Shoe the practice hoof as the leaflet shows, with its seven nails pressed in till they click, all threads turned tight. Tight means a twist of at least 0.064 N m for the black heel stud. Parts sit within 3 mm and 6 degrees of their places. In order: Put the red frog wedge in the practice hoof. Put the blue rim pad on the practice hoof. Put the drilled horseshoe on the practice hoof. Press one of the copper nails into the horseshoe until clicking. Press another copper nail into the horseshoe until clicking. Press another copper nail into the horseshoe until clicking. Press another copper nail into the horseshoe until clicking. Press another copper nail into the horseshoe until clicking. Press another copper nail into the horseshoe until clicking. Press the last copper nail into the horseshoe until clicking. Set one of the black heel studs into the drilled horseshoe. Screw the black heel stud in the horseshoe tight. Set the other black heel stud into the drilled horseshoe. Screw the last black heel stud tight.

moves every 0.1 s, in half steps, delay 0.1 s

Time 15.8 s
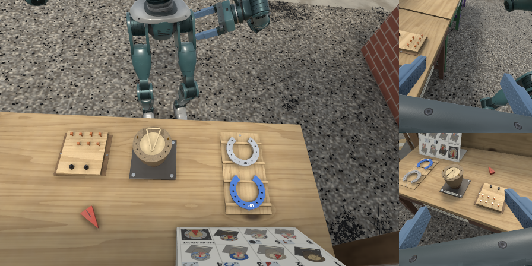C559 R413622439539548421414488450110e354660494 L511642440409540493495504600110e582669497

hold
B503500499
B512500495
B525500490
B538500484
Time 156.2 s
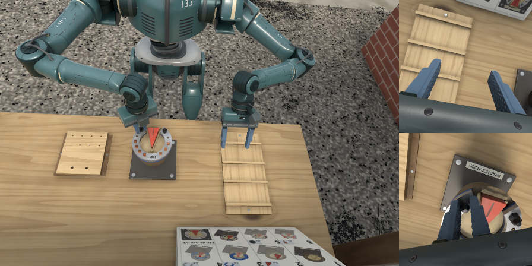C559 R470691363500600500583500555015e398641387 L549683345502585447400499496070e606654419

hold
R499500498500546500500
R499500498500590500500
R499500498500612500500
R497500499500614500500
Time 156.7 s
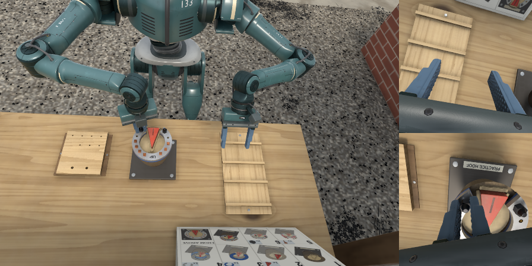C559 R470691363500600500598500518014e398642387 L549683345502585447400499496070e606654419

R497500499500614500500
R497500499500614500500
R497500499500614500500
R497500499500612500500
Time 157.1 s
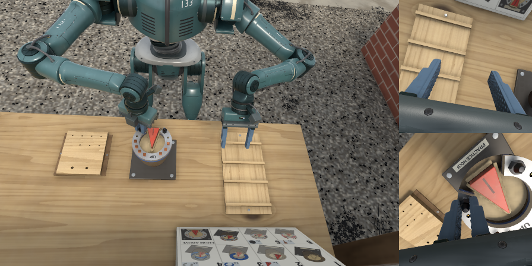C559 R470691363500600500581500441013e399643387 L549683345502585447400499496070e606654419

R497500499500612500500e498498501
R497500499498614501500
R497500499497614499500
R497500499499614498500
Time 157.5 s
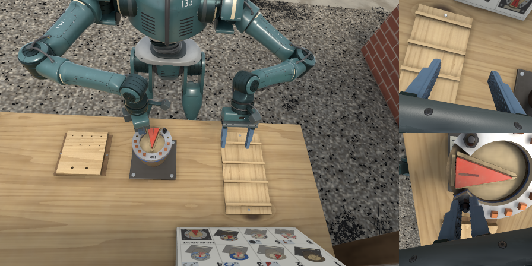C559 R470691363500600500514500401013e399643387 L549682345502585447400499496070e606653419

R497500499500612500500
R497500499500612500500
R497500499498612501500
R497500499500614500500
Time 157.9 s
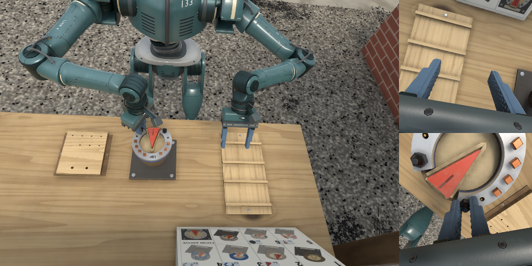C559 R470691363501600500438501421013e399645387 L549683345502585447400499496070e606653419

R497500499500614500500
R497500499498614501500
R497498499498612501500
R498498501500612500500
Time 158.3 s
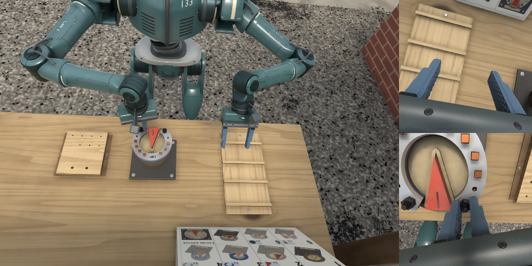C559 R470691363500600500400500490013e399647388 L549683345502585447400499496070e606653419

R498498501500612500500
R498498501500614500500
R497498499500614500500
R497498499500612500500
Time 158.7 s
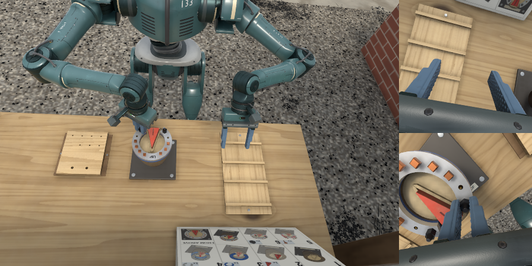C559 R470691363500600500424500565013e399649388 L549683345502585447400499496070e606653419

R498498501498612501500
R498498501498606501510
R498498501500568500500
R498498501500526500500
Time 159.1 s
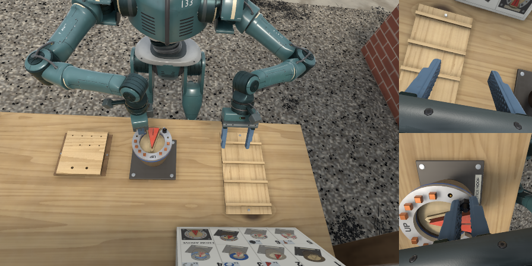C559 R470691363500600500490500599018e400650388 L549683345502585447400499496070e606653419

R500500500500504500500
R502502499500492500500
R502500499500456500500
R500500500500414500500
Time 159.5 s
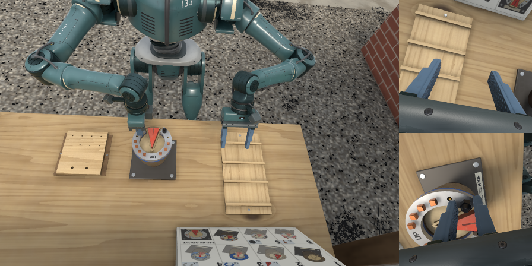C559 R470691363500600500490500599023e400650388 L548683345502585447400499496070e606653419

R500500500500392500500
R500500500500388500500
R500498500500388500500
R500500500501386502500
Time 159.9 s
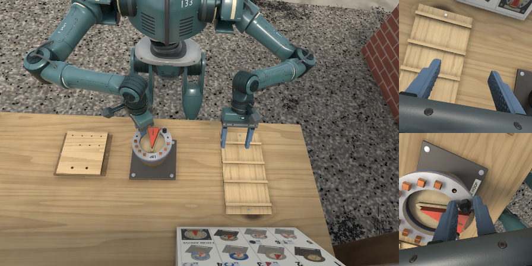C559 R470691363500600500424500566023e399648388 L548683345502585447400499496070e606653419

R500500500501386502500
R500500500500388500500
R500500500500388500500
R500500500500388500500
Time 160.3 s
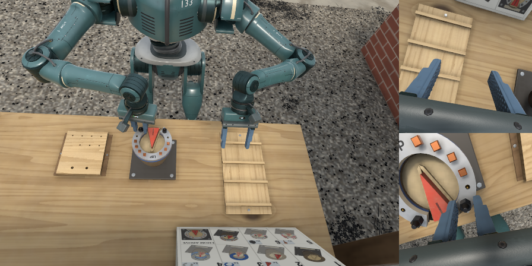C559 R470691363500600500400500491023e399646388 L549683345502585447400499496070e606653419

R500500500500388500500
R500500500500388500500
R500500500500386500500
R500500500500386500500
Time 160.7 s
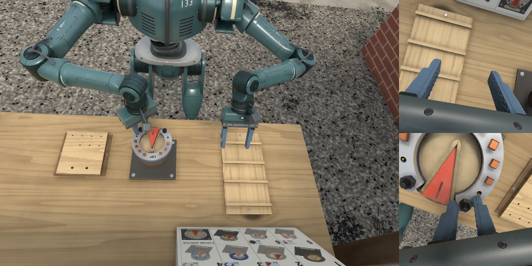C559 R470691363500600500438500422023e399645387 L548683345502585447400499496070e606653419

R500500500501388502500
R500500500501388502500
R500500500500388500500
R500500500500388500500
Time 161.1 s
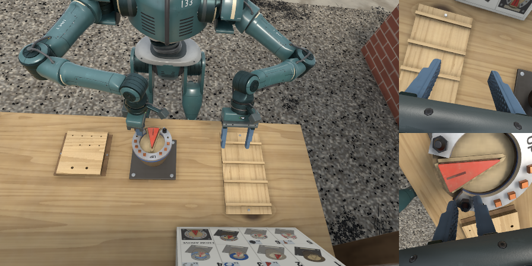C559 R470691363500600500513500401023e399643387 L549683345502585447400499496070e606653419

R500500500500388500500
R500498500501386502500
R499498498501386502500
R500500500501388502500
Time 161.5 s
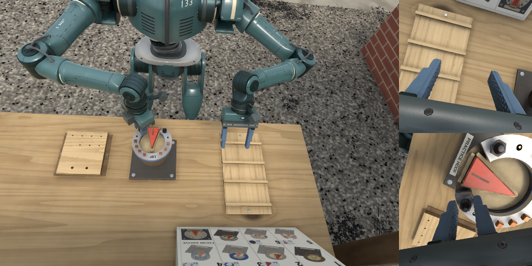C559 R470691363500600500581500441023e398642387 L549683345502585447400499496070e606653419

R500502500502388499500
R500500500502388499500
R500500500500388500500
R500500500498394501500
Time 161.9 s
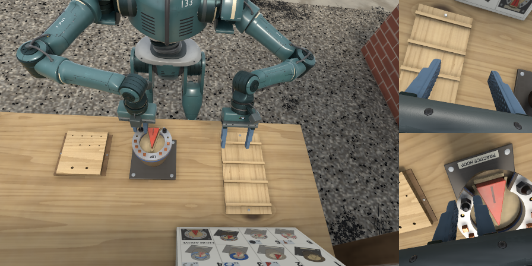C559 R470691363500600500599500517023e398641387 L548683345502585447400499496070e606653419

R500500500500432500500
R500498500500472500500
R500500500
R500500500500500500476
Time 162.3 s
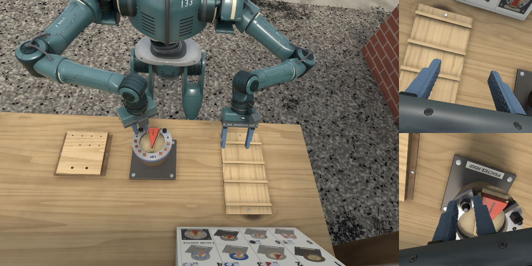C559 R470691363500600500583500555023e398641387 L548683345502585447400499496070e606653419

hold
hold
hold
hold
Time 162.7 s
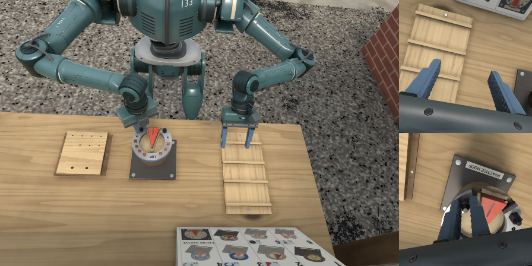C559 R470691363501600500583499555013e398641387 L549683345502585447400499496070e606653419

hold
R499500498498546501500
R499500498500590500500
R499500498500612500500
R499500498500612500500
